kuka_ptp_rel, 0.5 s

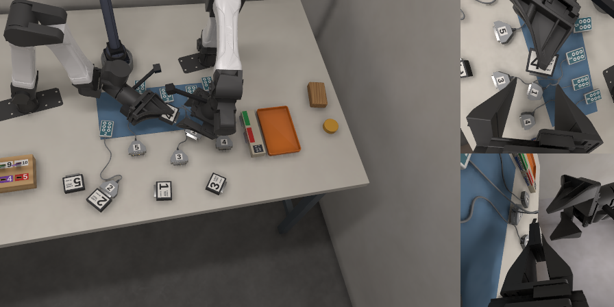R joints 69 13 153 -61 123 95, 268 83 882, 80 56 -21, 14 16 98, 16. L joints 19 15 97 76 69 69, 302 112 909, -24 -29 -93, -78 63 1, 73. Camera 887 -165 1984, -35 30 -89, 39 91 15

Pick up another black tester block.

R: PTP_REL {A1 -7.66, A2 -7.86, A3 -3.12, A4 11.32, A5 -13.47, A6 -21.58}
R: GRIP(6.1)
L: PTP_REL {A1 -1.02, A2 -3.81, A3 -1.65, A4 -5.56, A5 6.90, A6 -21.32}
